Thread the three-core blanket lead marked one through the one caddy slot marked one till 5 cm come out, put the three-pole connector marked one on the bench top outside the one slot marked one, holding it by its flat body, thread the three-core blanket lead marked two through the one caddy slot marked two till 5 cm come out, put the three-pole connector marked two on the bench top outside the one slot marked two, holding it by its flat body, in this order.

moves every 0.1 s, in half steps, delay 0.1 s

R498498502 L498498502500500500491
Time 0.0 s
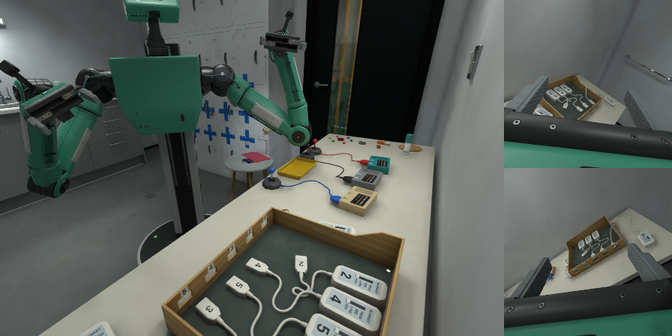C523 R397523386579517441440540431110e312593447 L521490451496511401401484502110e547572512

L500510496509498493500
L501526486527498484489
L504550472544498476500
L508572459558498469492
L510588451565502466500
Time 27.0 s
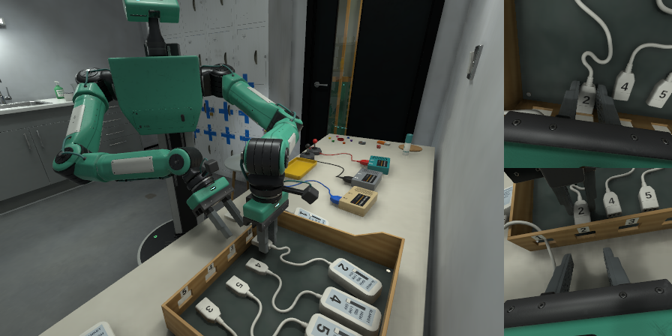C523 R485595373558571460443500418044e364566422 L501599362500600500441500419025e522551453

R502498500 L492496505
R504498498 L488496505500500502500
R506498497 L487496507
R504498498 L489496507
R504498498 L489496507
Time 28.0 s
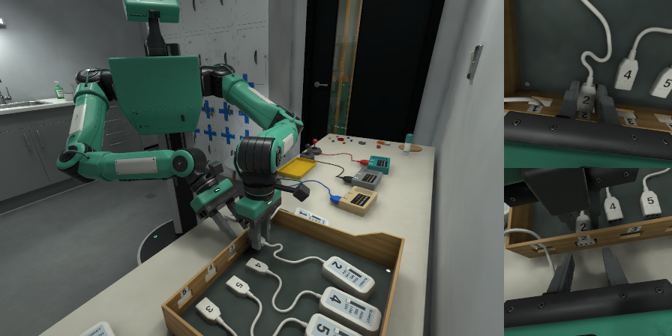C523 R488595371558571460443500418041e367565422 L497599364499600500441500419025e523552454

R504498498 L489498509
R506498497 L489498509
R506498497 L489496507
R504498496 L489496507
R502498498 L489498509
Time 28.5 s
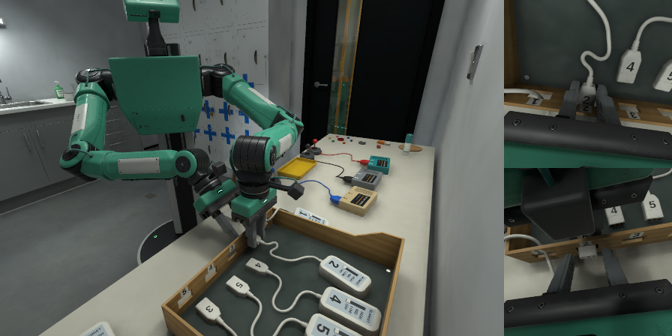C523 R490595370558571460442500418041e369564422 L495599366499600500441500419025e523553455

R502496498 L491498509
R502496500
hold
hold
R496498502498500500460
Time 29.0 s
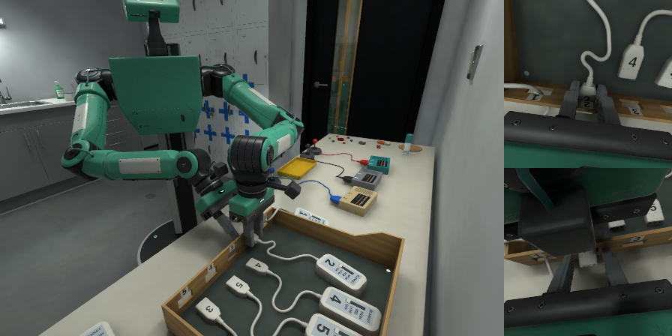C523 R490595369558571460443500418041e371564422 L494599367499600500441500419025e524553455

hold
R498498502
hold
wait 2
L498496502500500500511
hold
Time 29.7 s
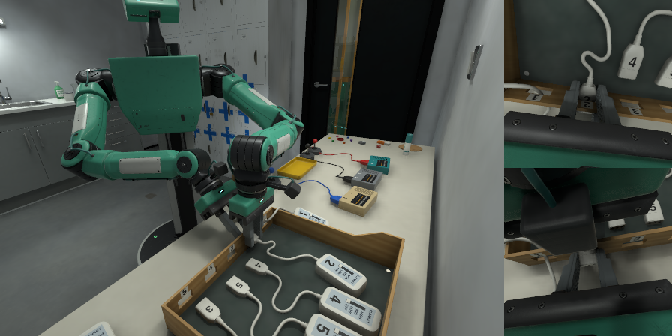C523 R490595369558571459443500418025e370564422 L494599367499600500441499419025e524553455

hold
hold
L498492500
L500476500
R494496505 L502452500
R483498514 L504428502498500498500
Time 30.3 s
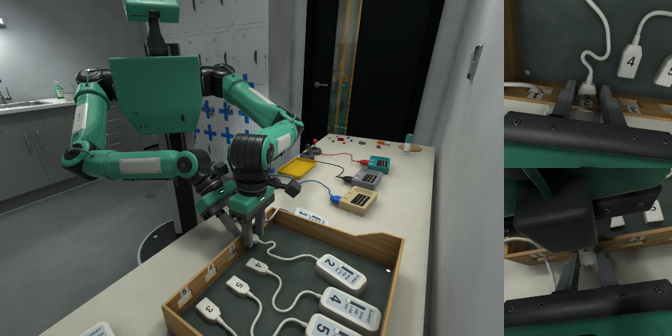C523 R490595369558571459443500418025e371564422 L494597367499600500441499419036e524552455

R470498521 L501410510490500497500
R462498525 L494400529476500496500
R462500527 L488402545465500493500
R460502530 L486406551463500491500
R458500530 L484418546465500493500
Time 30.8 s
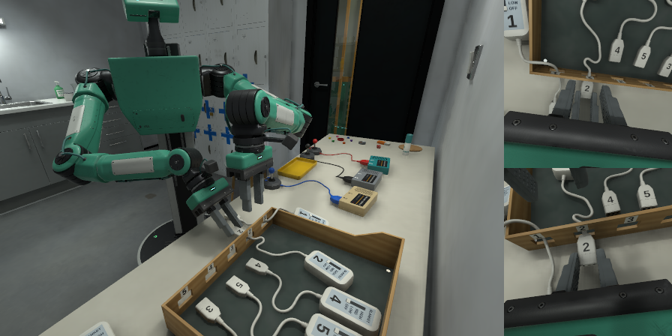C523 R484595374558571459442499418025e362567422 L494575371503599484441489420036e532547460

R456502530 L487438535474500496500
R456506530 L490460523484500497500
R455508532502498500500 L495480510
R455506532
R455506532
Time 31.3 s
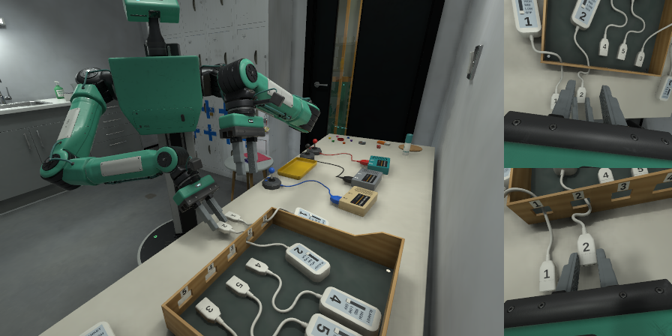C523 R473597381558571459443500418025e350572423 L491561379506593464441475424036e540545467

R460506528
R473508518
R491508507
R506508495
R509506493500500500515
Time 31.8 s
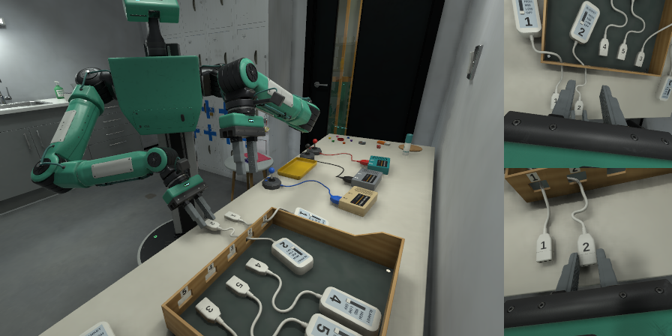C523 R465599386558571460443500418025e342575424 L491561379506593465441475423036e540544467

R506502495 L498498502
hold
hold
hold
hold
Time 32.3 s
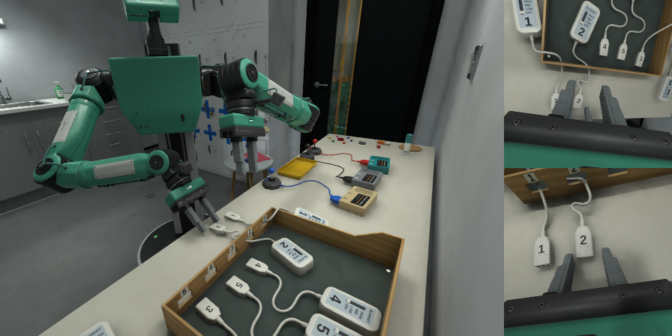C523 R466600385558571460443500418040e344575424 L491561379506593465441475423036e540545467

L498498502
hold
hold
L498498500
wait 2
R498480502
R496458502500500502500
R487434509507502513500
R477422518514504527500
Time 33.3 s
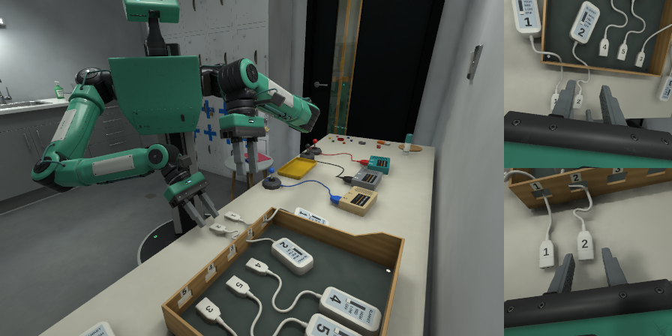C523 R466596385558571460443500418040e344574423 L492561379506593465441475423036e540545467

R472414525519506536500 L498498502
R468418527522506542500
R472436523519504534500
R479456516514502525500
R487478507
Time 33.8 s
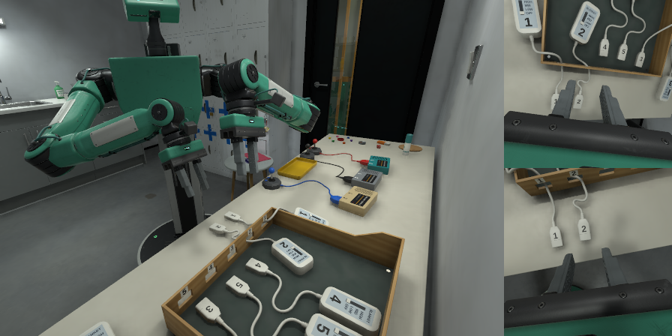C523 R460576391531591472440495420040e353556415 L492561379506593465441475423036e540545467

hold
R498498502
hold
hold
hold
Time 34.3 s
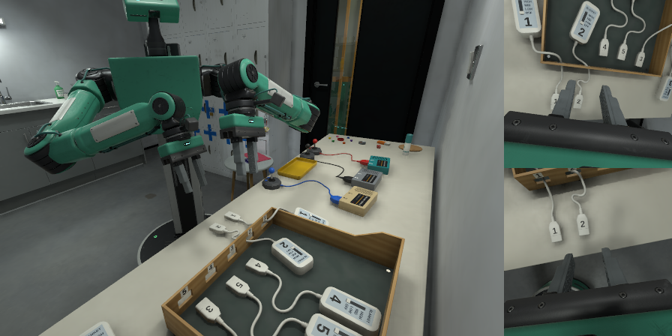C523 R459575392528592473440495420040e355554414 L492561379506593465441475423036e540545467

hold
hold
hold
hold
hold
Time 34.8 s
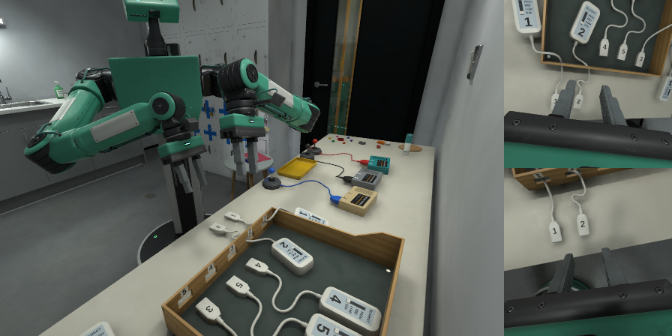C523 R459575391528592473440495420040e355554414 L492561379506593465441475423036e540545467

hold
